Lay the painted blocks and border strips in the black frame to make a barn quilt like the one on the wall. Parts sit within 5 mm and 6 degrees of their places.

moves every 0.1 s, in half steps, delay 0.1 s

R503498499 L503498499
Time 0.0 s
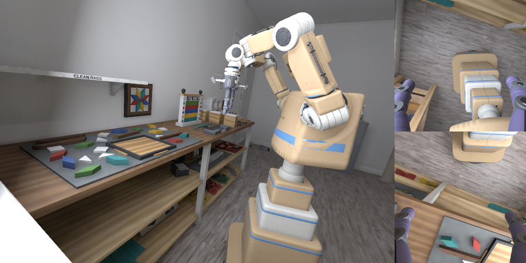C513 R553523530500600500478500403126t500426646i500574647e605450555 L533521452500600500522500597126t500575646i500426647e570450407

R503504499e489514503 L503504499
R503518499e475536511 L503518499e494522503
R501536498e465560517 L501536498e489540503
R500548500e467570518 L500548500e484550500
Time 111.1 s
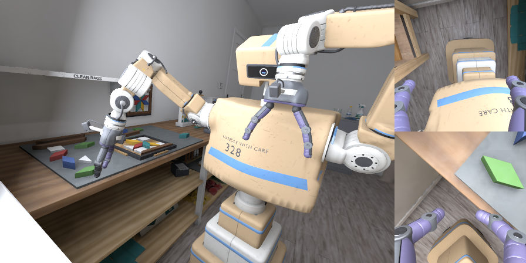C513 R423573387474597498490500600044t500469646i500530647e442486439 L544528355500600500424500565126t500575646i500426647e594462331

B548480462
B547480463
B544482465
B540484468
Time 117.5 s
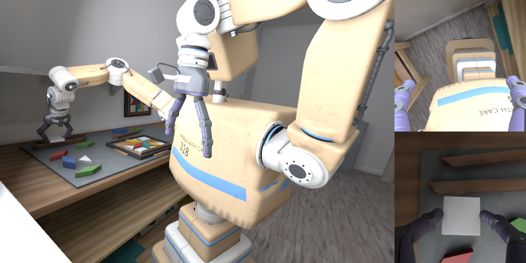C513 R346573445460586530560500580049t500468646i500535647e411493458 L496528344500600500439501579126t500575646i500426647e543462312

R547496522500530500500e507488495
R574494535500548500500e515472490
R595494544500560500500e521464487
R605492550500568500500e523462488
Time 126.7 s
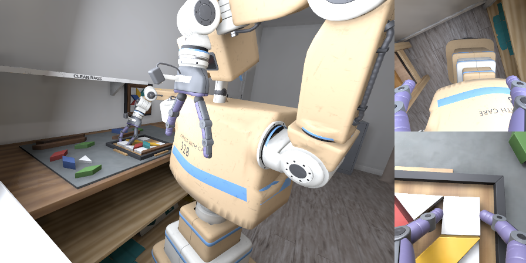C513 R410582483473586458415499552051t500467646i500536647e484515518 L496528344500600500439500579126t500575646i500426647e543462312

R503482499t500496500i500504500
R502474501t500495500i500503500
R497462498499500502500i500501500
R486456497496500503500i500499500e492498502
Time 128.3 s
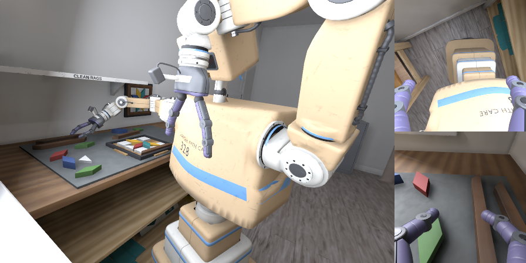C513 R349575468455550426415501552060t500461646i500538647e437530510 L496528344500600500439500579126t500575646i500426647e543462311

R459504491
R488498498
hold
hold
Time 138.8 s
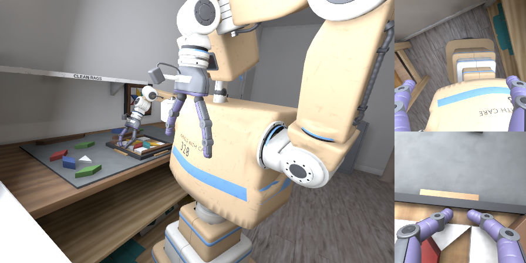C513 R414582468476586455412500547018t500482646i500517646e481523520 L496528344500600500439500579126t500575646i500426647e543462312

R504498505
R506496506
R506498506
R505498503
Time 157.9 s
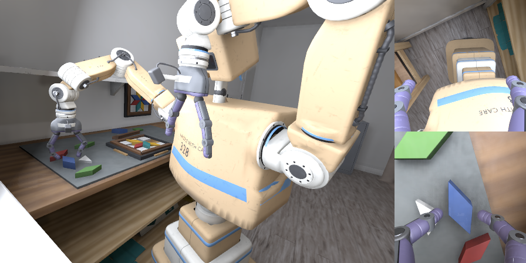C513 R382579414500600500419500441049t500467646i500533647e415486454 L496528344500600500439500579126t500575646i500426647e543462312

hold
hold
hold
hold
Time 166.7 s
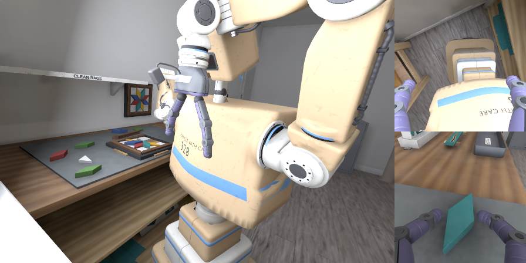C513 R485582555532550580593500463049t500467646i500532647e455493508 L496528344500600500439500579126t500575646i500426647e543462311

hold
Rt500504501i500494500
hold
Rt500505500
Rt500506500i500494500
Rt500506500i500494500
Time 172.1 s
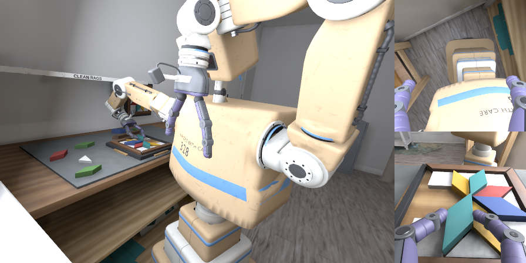C513 R424579499573551455448500415033t500474646i500524647e411511480 L496528344500600500439500579126t500575646i500426647e543462311

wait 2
Rt500507498i500491497
R503498499t500503499i500495499
R503496499t500499500i500500501
R503494499t500498500i500502500
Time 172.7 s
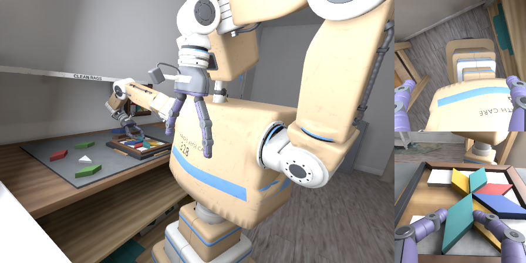C513 R424579499573551455448500415034t500474646i500524647e412512480 L496528344500600500439500579126t500575646i500426647e543462311

R503492499t500496500i500505500
R503488499t500496500
R504484500t500497500i500504500
R504476500t500499500
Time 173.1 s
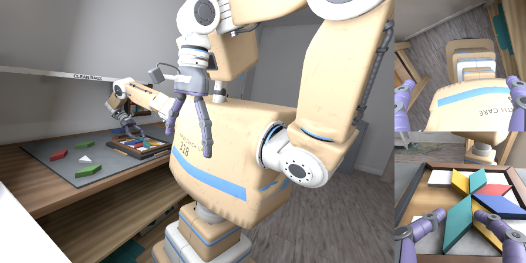C513 R424578499573551455448500415042t500470646i500529647e412510480 L496528344500600500439500579126t500575646i500426647e543462311

R503472499
R503480499
R503490499
hold
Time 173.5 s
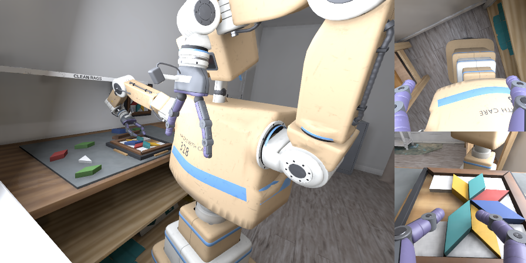C513 R424574499573551455448500415044t500469646i500530647e412508479 L496528344500600500439500579126t500575646i500426647e543462311

hold
B500501500
B495508502
B488521504
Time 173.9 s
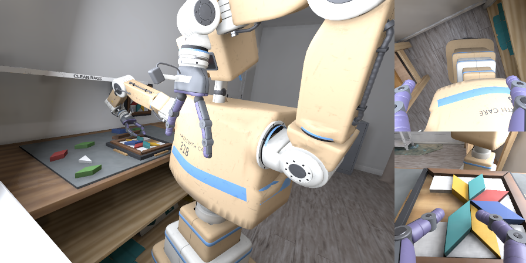C513 R424574499574551455448500415044t500469646i500530647e413508478 L496528344501600500439501579126t500575646i500426647e545462311

B480534507
B477539508
B477538508
B483529506
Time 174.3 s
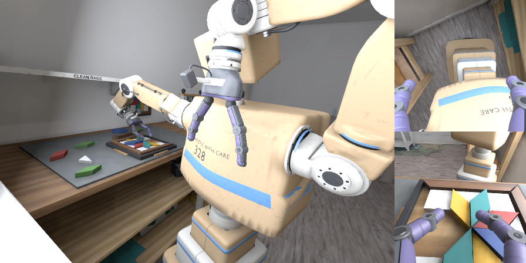C513 R440573490574551457450500414044t500469646i500530647e427508469 L515528336500600500437500578126t500575646i500426647e562462305

B491515503
hold
hold
hold
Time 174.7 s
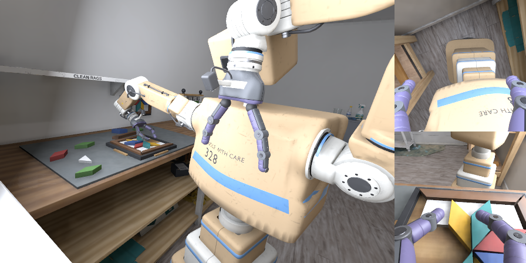C513 R442574488575551457450500413044t500469646i500530647e430509467 L518528335501600500437501578126t500575646i500426647e566462304

hold
hold
hold
hold
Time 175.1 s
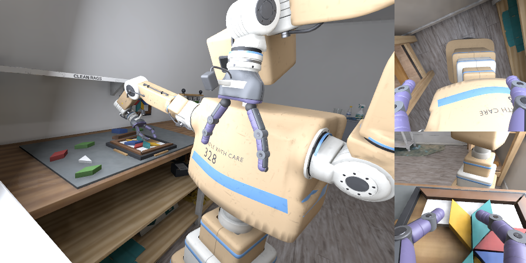C513 R442574488574551457450500413044t500469646i500530647e430508467 L518528335500600500437500578126t500575646i500426647e567462304

hold
hold
R493496484502484505500t500498500i500502500
R480494470505466512500
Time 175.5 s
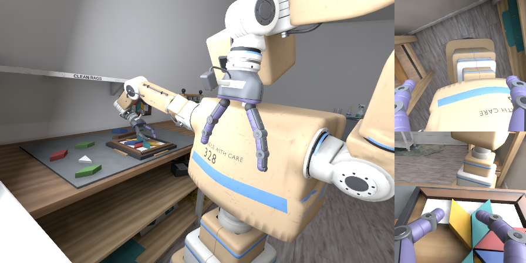C513 R442574487575552460453500412044t500469646i500530647e430507466 L518528335500600500437501578126t500575646i500426647e567462304

R468492455506448517500i500502500
R463492447507440520500
R462492444505436524500
R463492447502438524500e512450422
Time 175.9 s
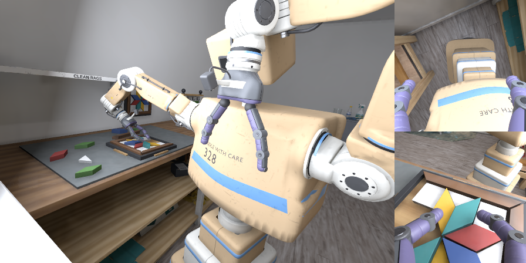C513 R434574478577563494492500400048t500467646i500532647e430496448 L518528335500600500437501578126t500575646i500426647e567462304

R466494451499442522500e510470450
R470494456496444519500e510482478
R471492454495444518500e515476494
R470492451492440518500e521470503
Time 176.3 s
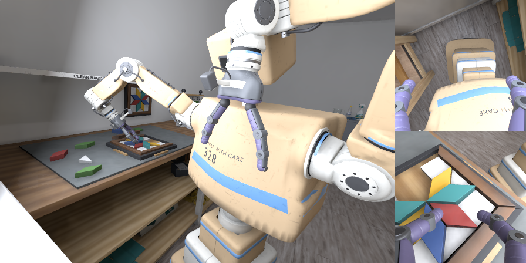C513 R426573469563574522533500406048t500467646i500532647e433489443 L518528335500600500437501578126t500575646i500426647e566462304

R468492450489436519500e524466507
R467494449486434520500e526468508
R463496447485432519500e526470508
R467496449481434517500e520478514
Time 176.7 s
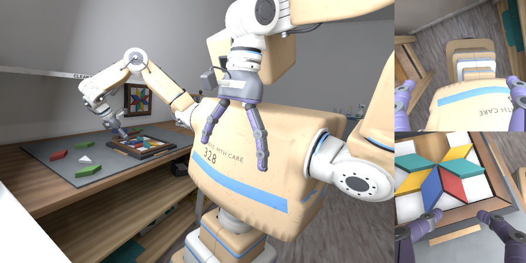C513 R418573459537584539573500431048t500467646i500532647e438482444 L518528335500600500437500578126t500575646i500426647e567462304

R466496451480434514500e517484523
R465496453478434511500e512492527
R465498453476432510500e509498533
R464498454475434507500e508498530
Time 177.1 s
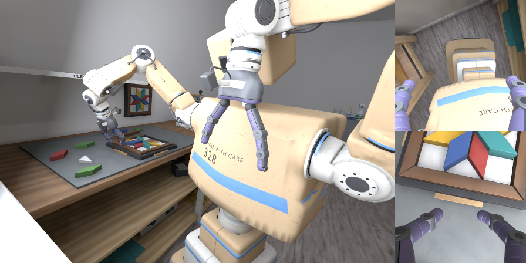C513 R410573449511592537596499473048t500467646i500532647e441480450 L518528335500600500437500578126t500575646i500426647e566462304

R464498454475434504500e502508533
R464498454477434501500e498512531
R463500456476434498500e495514525
R461500455477434496500e488520521
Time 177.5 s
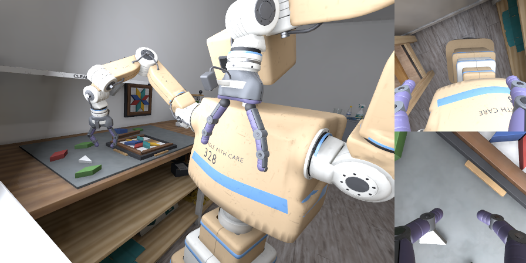C513 R401573439496597522598499521048t500467646i500532647e442481456 L518528335500600500437500578126t500575646i500426647e566462304

R459506454476434493500e481526513
R459512454478432490500e478526494
R462516458481436489500
R469514466485448489500
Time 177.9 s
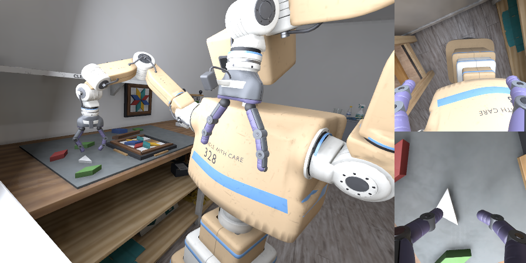C513 R392576429497600505578499563048t500467646i500532647e438486456 L518528335500600500437500578126t500575646i500426647e567462304

R479508477491464492500
R491502488495482497500
hold
hold
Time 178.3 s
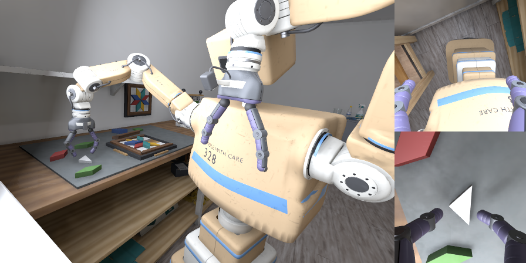C513 R389578426500600500566499575048t500467646i500532647e436487453 L518528335500600500437500578126t500575646i500426647e567462304

hold
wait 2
R504496500
hold
hold
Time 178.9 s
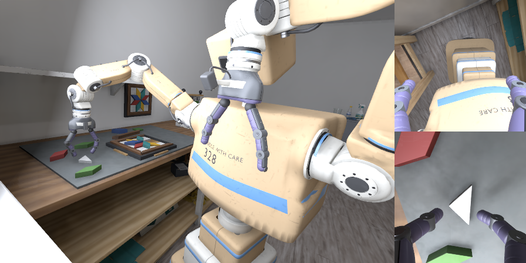C513 R389578426500600500566500575048t500467646i500532647e436487453 L518528335500600500437500578126t500575646i500426647e567462304

R503500499500498500500
R500508500
R500520500
R502530501
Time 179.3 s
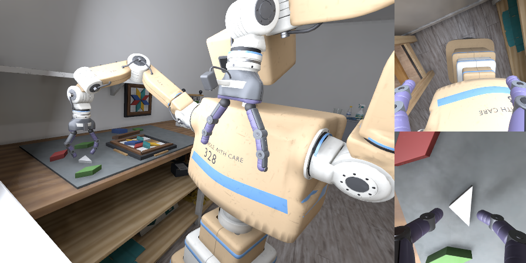C513 R389580426500600500566500575048t500467646i500532647e435488453 L518528335500600500437500578126t500575646i500426647e567462304

R503528499
R503518499
hold
hold
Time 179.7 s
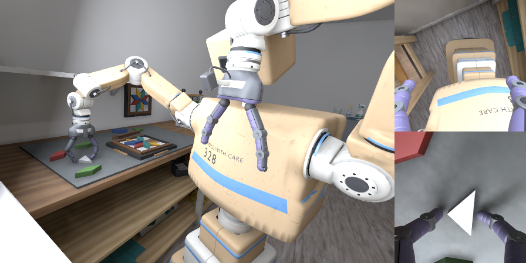C513 R389585426500600500566499575048t500467646i500532647e434491453 L518528335500600500437500578126t500575646i500426647e567462304

hold
Rt500506500i500495500
hold
Rt500506500i500495500
Rt500506500i500495500
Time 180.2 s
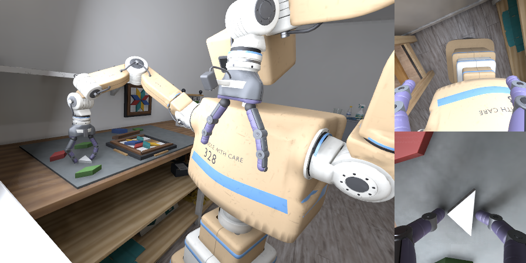C513 R389585426500600500566500575039t500472646i500528647e434491453 L518528335500600500437500578126t500575646i500426647e567462304

Rt500506500i500495500
Rt500501500i500498500
Rt500503498i500494498
Rt500505498i500492497
R504490500t500506498i500492498
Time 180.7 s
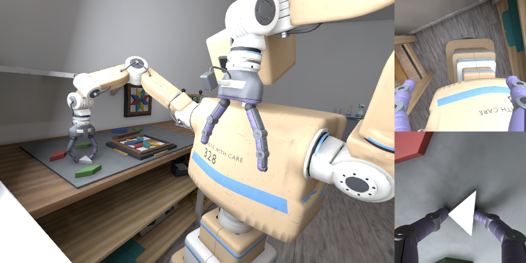C513 R389585426500600500566500575033t500475646i500525647e434491453 L518528335500600500437500578126t500575646i500426647e567462304

R504478500
R505456503
R507436508
R518440521500498500500
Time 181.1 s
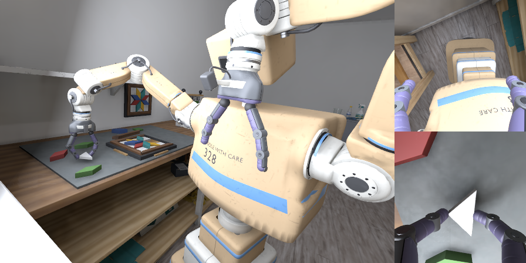C513 R389577427500600500566500575033t500475646i500526647e436487454 L518528335500600500437500578126t500575646i500426647e567462304

R532464541
R547486568500496500500
R560492589500494500500
R570494599501494498500
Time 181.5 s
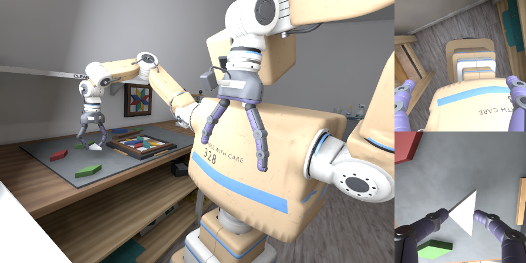C513 R398573440499600499564501577033t500475646i500526647e444484468 L518528335500600500437500578126t500575646i500426647e566462304

R574494601501494498500
R576494602501494498500
R574496601503494499500
R576496605503494499500
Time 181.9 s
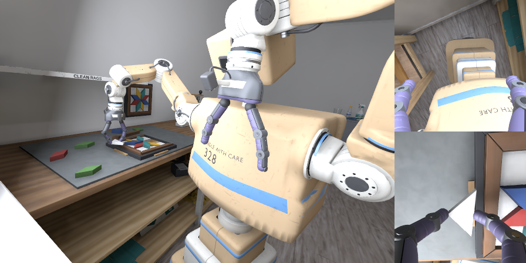C513 R413572460500600499560501580033t500475646i500526647e459487486 L518528335500600500437500578126t500575646i500426647e567462304

R574496606503494499500
R574498606503494499500
R574498606503494499500
R575498604501494498500
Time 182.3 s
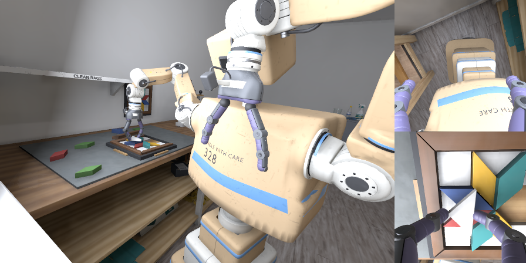C513 R427573482499600499556501583033t500475646i500526647e479486495 L518528335500600500437500578126t500575646i500426647e567462304

R575500604501494498500
R568502596503494499500
R555502577503496499500
R536500550
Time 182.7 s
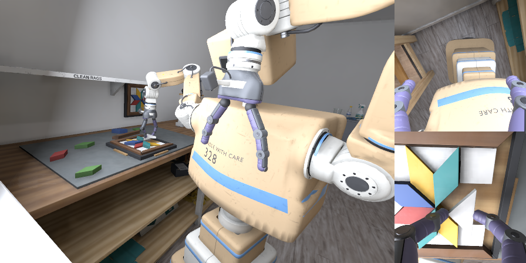C513 R441574501500600499553501585033t500475646i500526647e493486497 L518528335500600500437500578126t500575646i500426647e566462304

R516498520
hold
hold
R503496499
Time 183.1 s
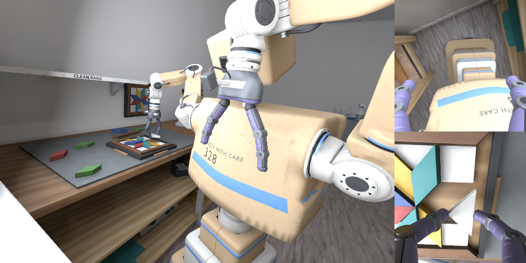C513 R442574504500600500553500585033t500475646i500526647e494486497 L518528335500600500437500578126t500575646i500426647e566462304

R503498499
R503508499500498500500
R501520498
R500530500502498501500
R502532501
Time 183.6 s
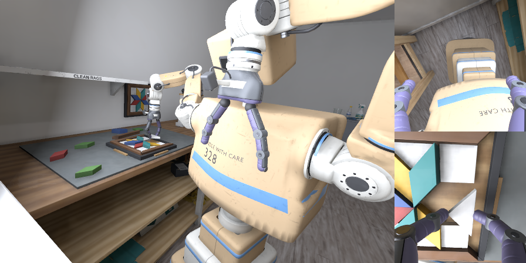C513 R442577504501600500552500585033t500475646i500526647e493488498 L518528335500600500437500578126t500575646i500426647e566462304

R504526500
R503516499
R503506499
hold
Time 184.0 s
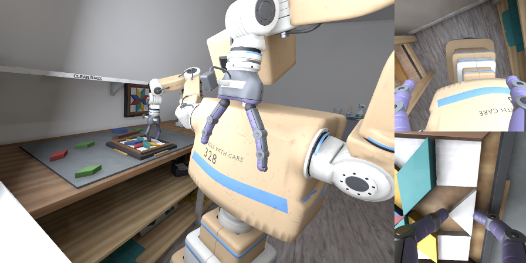C513 R442582504500600501552499586033t500475646i500526647e492490500 L518528335500600500437500578126t500575646i500426647e566462304

R503496499500500500500
hold
Rt500504499i500494498
Rt500501500i500498500
R502494501t500499500i500501500
Rt500497500i500503500
R503490499t500495500i500505500
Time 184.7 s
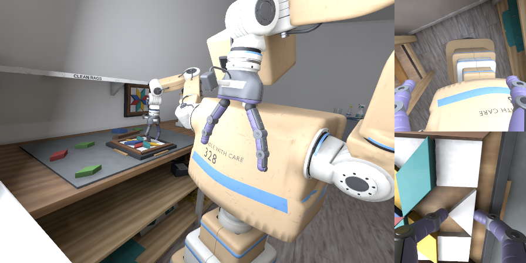C513 R442582504500600501552499586036t500474646i500527647e492490500 L518528335500600500437500578126t500575646i500426647e566462304

R503484499t500493500i500507500
R503474499i500504500
R498462495499496502500
R491456488501492503500
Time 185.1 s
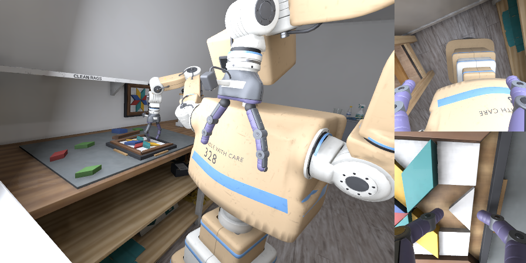C513 R442577503500600501551500586048t500467646i500532647e493487498 L518528335500600500437501578126t500575646i500426647e566462304

R475468472503482506500e494496499
R457486455505472512500e485520514
R433494435507458520500e473526515
R418496422508448523500e461518508
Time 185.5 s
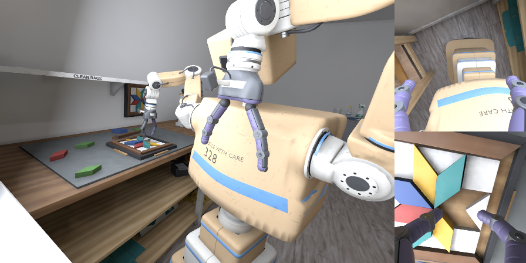C513 R433574495492600503534500594048t500467646i500532647e491489499 L518528335500600500437501578126t500575646i500426647e566462304

R411494413506442526500
R411494413501442526500
R411496413498442529500
R410496415495442529500
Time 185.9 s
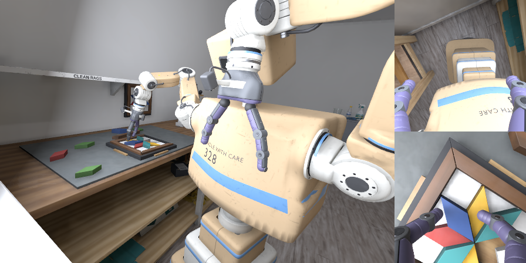C513 R414573477474596499494500600048t500467646i500532647e481492499 L518528335500600500437500578126t500575646i500426647e566462304

R409496417493442528500
R411498418491442527500e445530499
R407500416490442526500
R409500421486444524500
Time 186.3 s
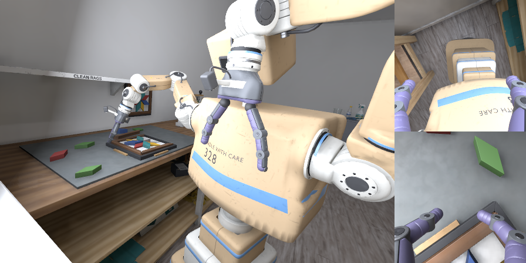C513 R394573459461590480454500589048t500467646i500532647e469498499 L518528335500600500437500578126t500575646i500426647e567462304

R426500435486454520500
R442498451488464516500e458526490
R448498457488468514500e460488473
R446498453489468512500e453456448
